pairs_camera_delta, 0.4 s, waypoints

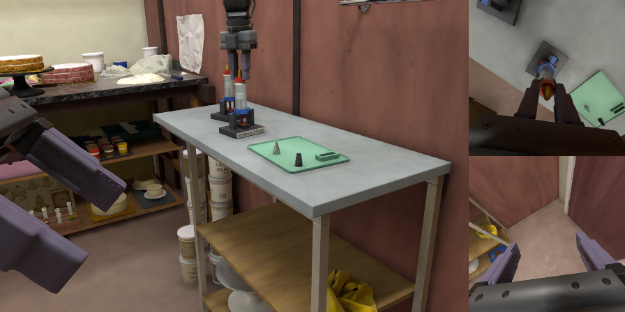R -103 44 272, 76 61 23, 4 31 -95, 94. L 17 -234 1146, 5 94 33, 85 13 -51, 28. Base. Camera 330, -4 -94 -33

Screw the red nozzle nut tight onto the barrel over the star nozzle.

R: position x=+0 y=+0 z=+0 | L: position x=-1 y=+3 z=+1 rotation rx=+2.1 ry=+47.4 rz=+16.5 grip=-3 | base forward=+0 left=+0 turn_left=+0.0
